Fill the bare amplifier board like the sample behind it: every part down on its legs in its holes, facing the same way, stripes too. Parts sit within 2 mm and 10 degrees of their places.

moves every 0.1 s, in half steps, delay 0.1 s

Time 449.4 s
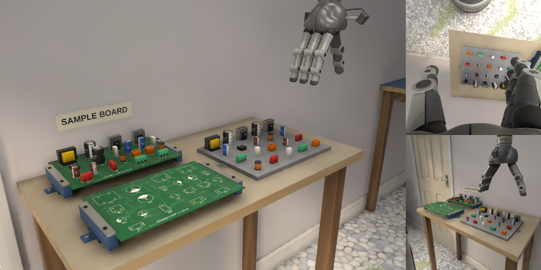C520 R581545494500600500426500433153t500408676i530590678m500590678r470590678e645423440

hold
B500500503
B500500509
B500500519
B500500529
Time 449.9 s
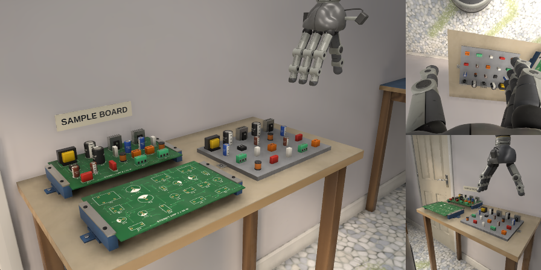C520 R579545492500600500427500432153t500408676i530590678m500590678r470590678e645423440

R499500498 B500500538
R499500498 B500500546
B500500553
B500500560
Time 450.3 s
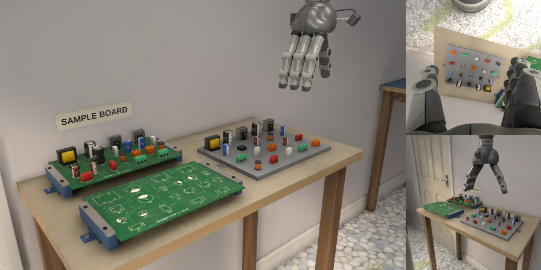C520 R567545476500600500436500423153t500408676i530590678m500590678r470590678e639423434

B500500565
R499500498 B500500570
B500500574
B500500577
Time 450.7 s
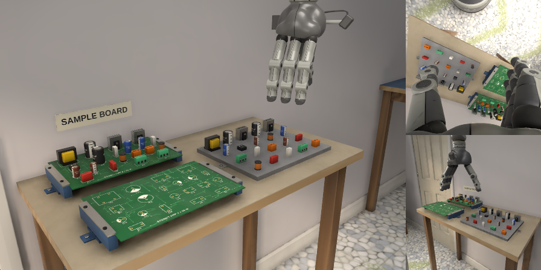C520 R551545447500600500453500412153t500408676i530590678m500590678r470590678e631423422

B500500578
B500500579
B500500578
B500500576
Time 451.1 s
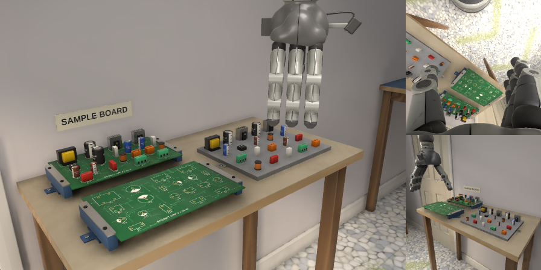C520 R541545411500600500476500403153t500408676i530590678m500590678r470590678e625423405

B500500573
B500500570
B500500564
B500500558
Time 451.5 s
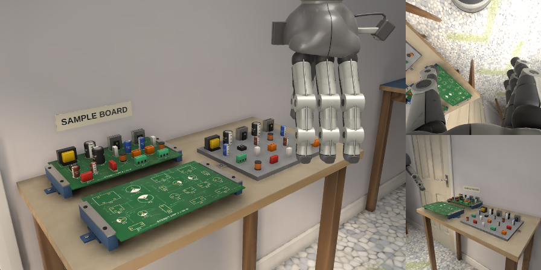C520 R540545376500600500498500400153t500408676i530590678m500590678r470590678e623423389

B500500551
B500500543
R500498502 B500500534
R499500504 B500500526
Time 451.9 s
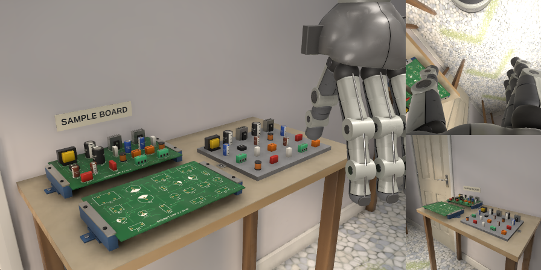C520 R543545353500600500513500401153t500408676i530590678m500590678r470590678e623423377

R499500504 B500500517
R499500504 B500500507
B505500497
B516500486
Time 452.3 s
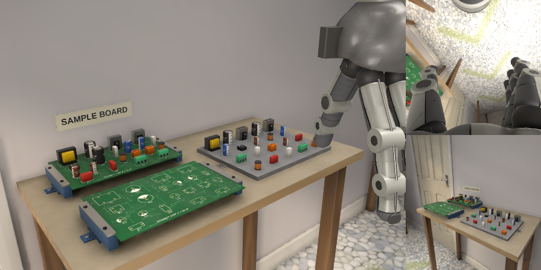C520 R545545347500600500517500402153t500408676i530590678m500590678r470590678e624423374

B529499473
R494504501 B540499463
B549498456
R500500502 B556497449
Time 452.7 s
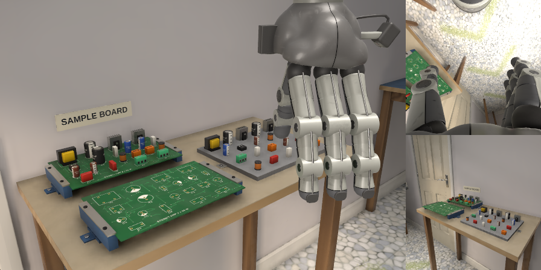C520 R528545359500600500509500400153t500408676i530590678m500590678r470590678e612423377

B560497445
B562497447
B561497447
B556497450
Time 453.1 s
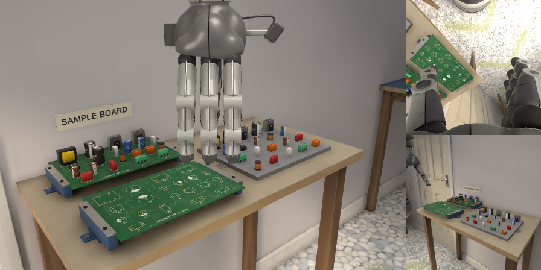C520 R498545386500600500492500400153t500408676i530590678m500590678r470590678e585423389

B548498457
B539498466
B527499475
B515499487
